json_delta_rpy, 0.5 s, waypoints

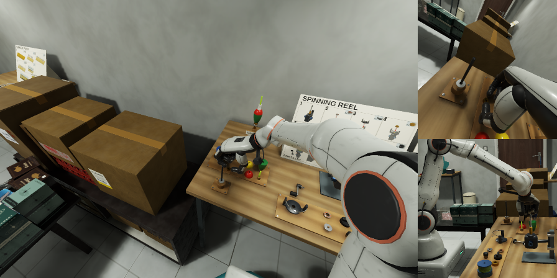R 500 293 9, -5 4 -100, 17 98 3, 9, tips 25 45 155, 25 89 156, 9 62 105, -14 57 94, -30 56 85. Camera 19 190 607, 70 29 -66, 39 -92 0

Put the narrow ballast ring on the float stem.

{"arm": {"position": {"x": 0.3, "y": 0.0, "z": -0.2}, "rotation": {"roll": -0.4, "pitch": -0.3, "yaw": 0.5}, "grip": 0.00, "thumb": {"thumb_x": 0.0, "thumb_y": 6.0, "thumb_z": 0.0}, "index": {"index_x": 0.0, "index_y": -5.0, "index_z": 0.0}, "middle": {"middle_x": 0.0, "middle_y": 0.1, "middle_z": 0.2}, "ring": {"ring_x": -0.1, "ring_y": 0.1, "ring_z": 0.1}, "little": {"little_x": 0.8, "little_y": 0.2, "little_z": 0.3}}}
